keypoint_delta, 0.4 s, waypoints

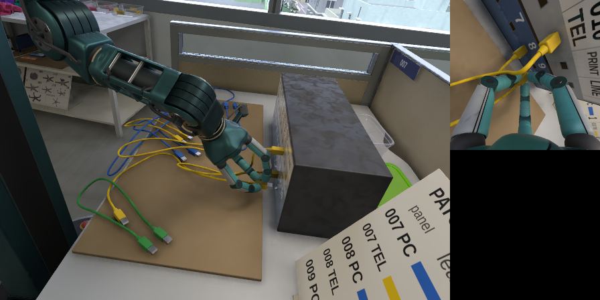R 98 381 450, 68 73 -7, 27 -34 -90, 14, tips 0 -16 153, 12 7 152, -14 8 153. Base. Camera 442, 4 57 82, 100 -7 0

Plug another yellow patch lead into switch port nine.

R514499499501498489494508514t500502499i500500500m503498499
